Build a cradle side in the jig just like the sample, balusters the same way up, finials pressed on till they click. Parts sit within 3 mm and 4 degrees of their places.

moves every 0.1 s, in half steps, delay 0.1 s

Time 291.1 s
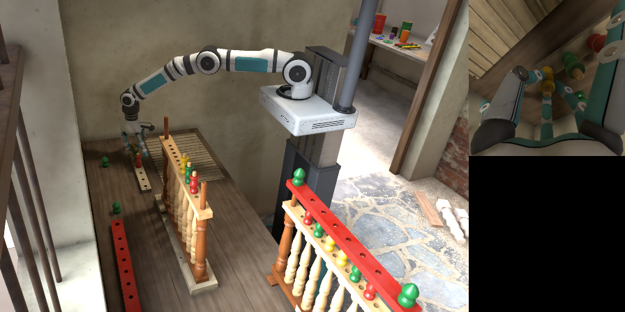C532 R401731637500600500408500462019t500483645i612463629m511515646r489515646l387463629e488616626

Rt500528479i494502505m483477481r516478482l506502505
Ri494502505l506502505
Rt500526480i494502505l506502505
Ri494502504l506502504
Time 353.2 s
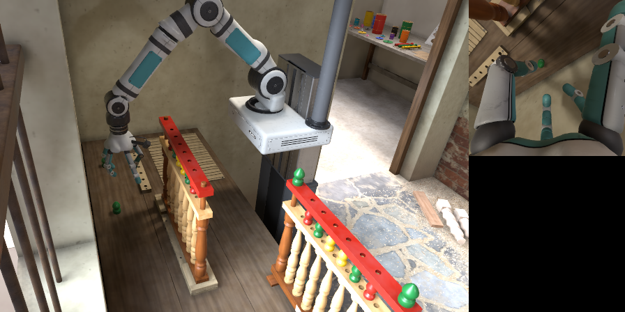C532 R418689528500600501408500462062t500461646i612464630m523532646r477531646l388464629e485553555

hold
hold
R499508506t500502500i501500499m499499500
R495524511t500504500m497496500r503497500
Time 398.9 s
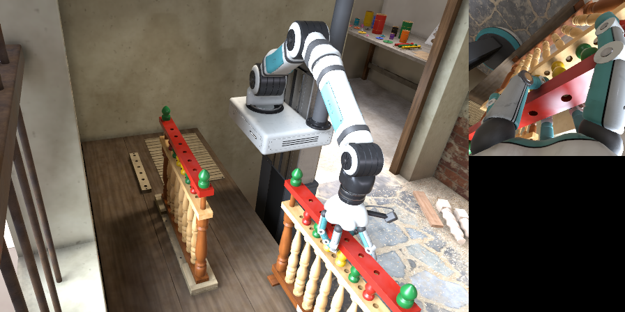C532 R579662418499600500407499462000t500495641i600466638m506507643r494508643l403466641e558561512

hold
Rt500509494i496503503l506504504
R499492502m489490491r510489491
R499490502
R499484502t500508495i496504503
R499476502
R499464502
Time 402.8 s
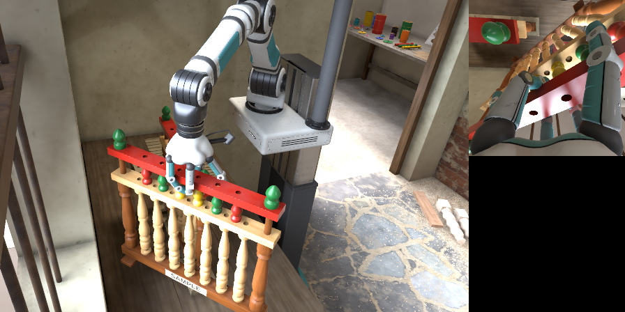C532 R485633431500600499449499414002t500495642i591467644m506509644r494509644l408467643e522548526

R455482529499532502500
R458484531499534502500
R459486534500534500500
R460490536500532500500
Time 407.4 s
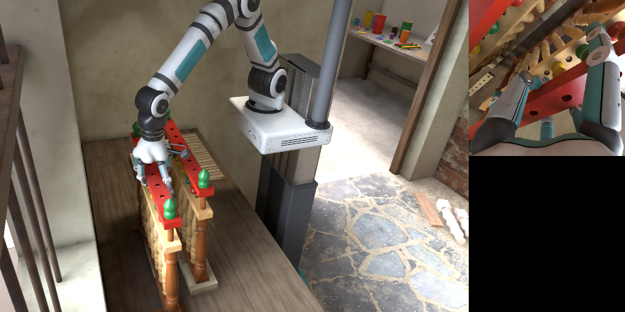C532 R455662474496600498408496461001t500495641i591468644m506509644r494509644l408467643e512542541

hold
R500502504t500504498i499502501m497495497r504494497l501502501
Rt500499500i500501500m500499500r500499500l500499500
R503502504500500500500i499500500m500501500r500501500l501500500
R501502503i500501500r500500499l501501500
Rt500499500m500500499r500500499
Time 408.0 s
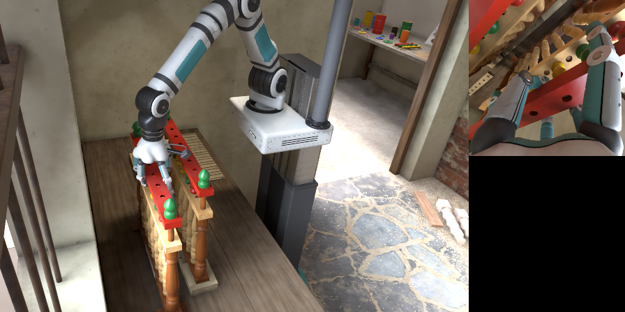C532 R455662474496600498408495461005t500494642i591467644m506510645r493511645l407465643e511542541

Rm501500499r499500499
Rt500494501i501501500m503504500r497503500l498501500
Rt500487503i509499495m507509501r493509501l492501496
Rt500483504i511500494m510513502r490513502l486500493
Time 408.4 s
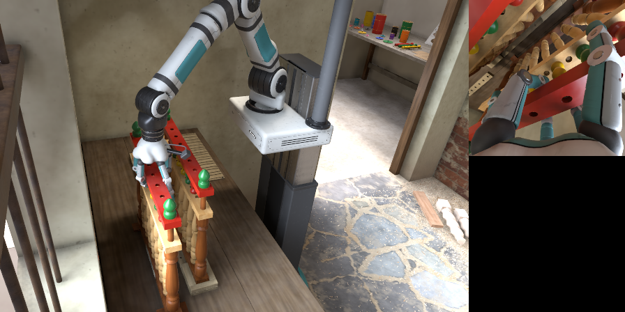C532 R455662473496600498408495461008t500492642i592467643m508512644r492512645l408466643e511543541

Rt500484503i515499491l486500491
Ri515498489l482498486
Rt500495501i513497489m502502501l486498487
Ri510498491l489498489
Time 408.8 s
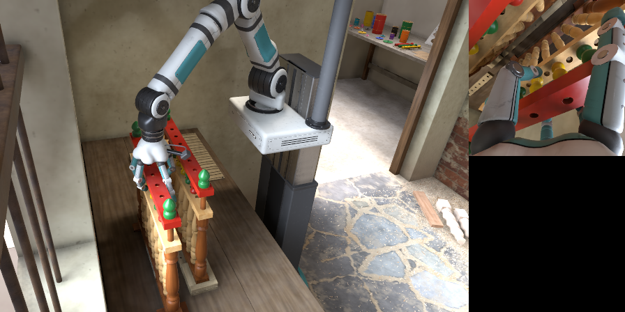C532 R455662474496600498408495461041t500473646i609465633m517524646r483524646l391465633e511543541

Rt500499500i509498490l492498491
Rt500496500i505499495m502503500r498502500
R501496503t500492500i498500502m504505500r496505500l495498494
Rt500490500i496500504m506508500r495508500
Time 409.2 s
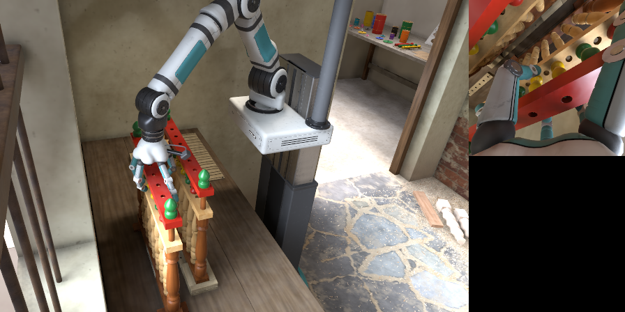C532 R455662474496600498408495461045t500470646i617463624m518525647r482525647l380462622e511543541

Rt500490500i497500503m506508500r494508500
Ri496501504l500499500
Ri496501504l501500501
Rl502501503
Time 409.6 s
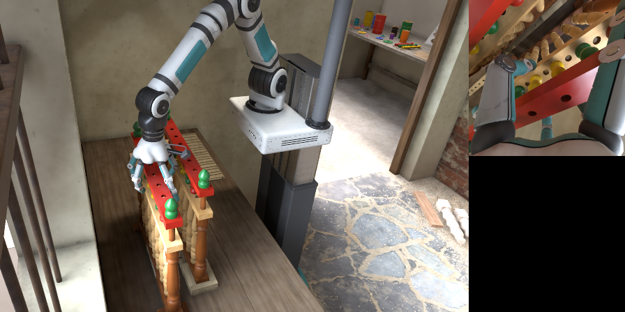C532 R455662474496600498408495461067t500458647i615462627m524533647r475533647l379461620e511543541

Ri497502503l503501504
R500496504l504501505
R501494503i498502502l506502506
R501492503l506502506
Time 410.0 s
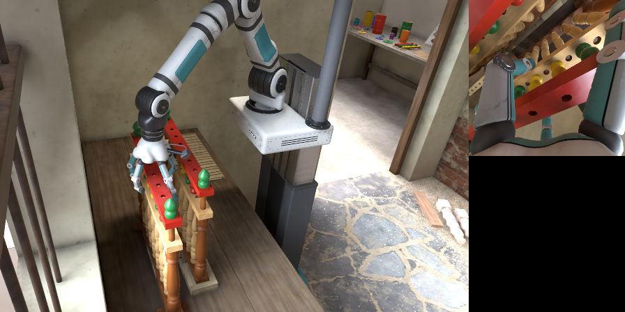C532 R455662474496600498408495461070t500457647i611463630m525535647r475535647l383462624e511542541

R501492503i500501500l504502504
R501492503i501500499l502501502
R501490503i502499498l500501500
R501490503
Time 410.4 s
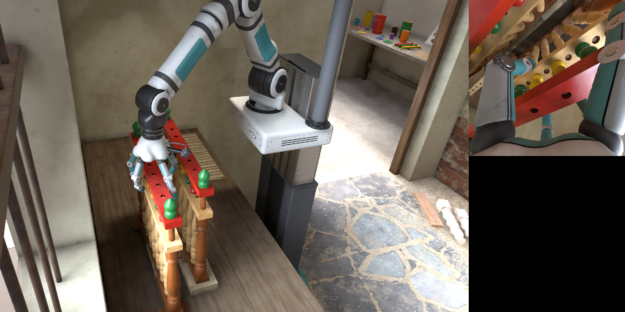C532 R455661474496600498408495462070t500457647i611464631m525535647r475535647l391464633e512542541

R501492503l497500498
R501494503l498501498
R501494503l497501497
Ri500500501l497501497
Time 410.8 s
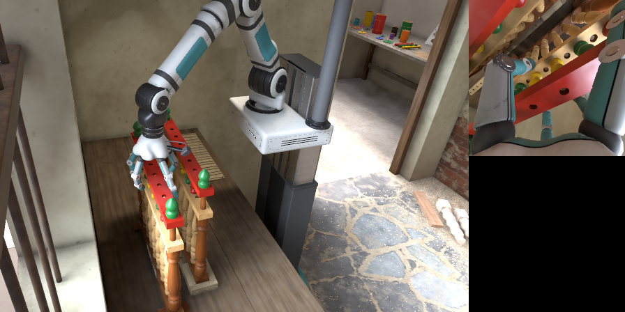C532 R455660474496600498408495462070t500457647i612463629m525535647r475535647l391464633e512542542

Rl498501497
Ri500501501l500501499
Ri499501501l500500499
Ri499501501l498499498
R499494502i501501499l496499497
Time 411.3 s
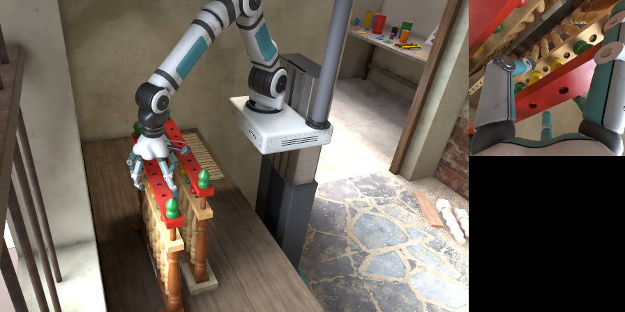C532 R455659474496600498408495461070t500457647i612463630m525535647r475535647l391465631e512542542

R501484503l496499497
R501468503l497499498
R501450503
R503438504i500501501
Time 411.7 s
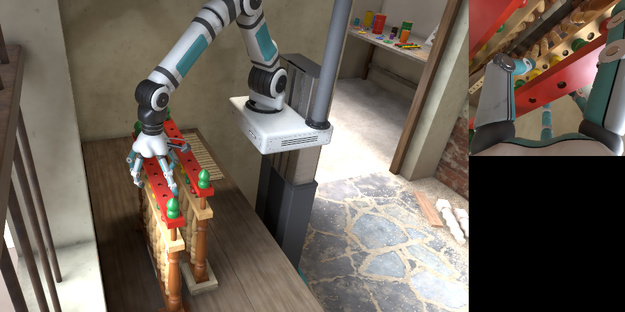C532 R455656474496600498408495461070t500457647i613463629m525535647r475535647l388464629e513541543

R506430505l500500501
R521432512t500503500m498497500r502497500
R543434521500502500500t500503499i499500500m498498499r502498499
R565440531498504499500t500514496i498500502m492489497r508490497l503501503
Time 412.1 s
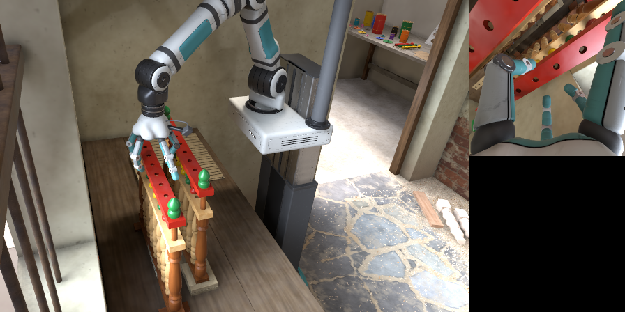C532 R457642474496600498408495461068t500458647i613464629m525534647r475534647l386463628e518537548

R584448538498504499500t500502500i501499499m499498500r501499500l501500500
R594458544501504498500t500504499i500499500m498496499r503496499l501500500
R599466544t500496502i500500499m502503501r498502501l498499498
R601476544502502496500l498499498
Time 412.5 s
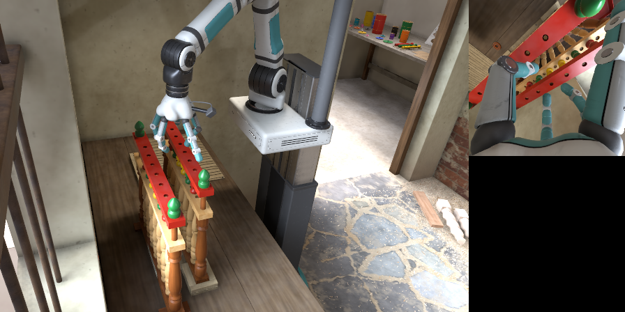C532 R474631481496600497407495464055t500465645i613463629m521529646r479529645l390464632e530530561

R602484543i501500499l496499496
R602490545503500495500m501501501l498500498
R602494545504498495500r500501501l499500499
R597494543504496495500
